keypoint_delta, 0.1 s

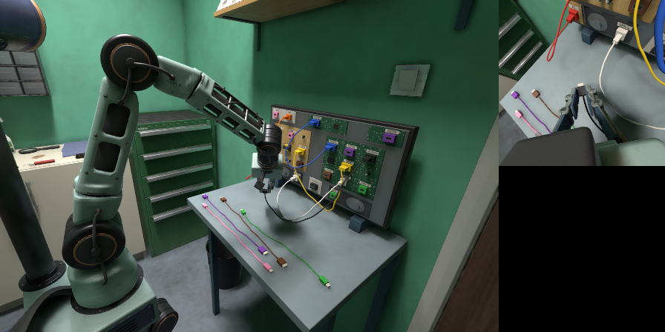R 67 387 758, 4 81 59, 100 0 -7, 17. Base. Camera 488, 1 37 93, 100 -2 0

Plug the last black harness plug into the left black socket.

R494486493539504495505503491 B500500500
